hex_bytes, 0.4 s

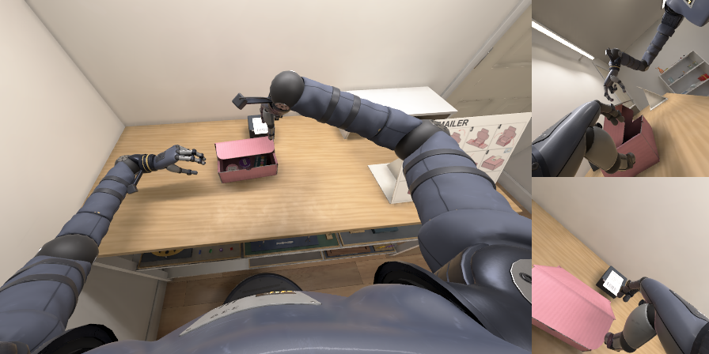R 8 385 478, -1 100 7, -19 -7 98, 65, tips 15 7 124, 24 87 125, 6 87 125, -10 40 66, -21 39 60. L -249 505 406, 77 61 15, -60 79 -12, 58, tips 15 -11 125, 24 -83 125, 6 -86 125, -10 -40 66, -21 -39 60. Base. Head -10 55. Camera 1412, 0 81 58, 100 0 0

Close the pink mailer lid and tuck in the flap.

9A88128288008008005CE80180F8007FF7F67FF7FF7C48018008008008008008008077BB8BB800800800BA88017858008018AA8048008C1801800800800800800800800800800800800
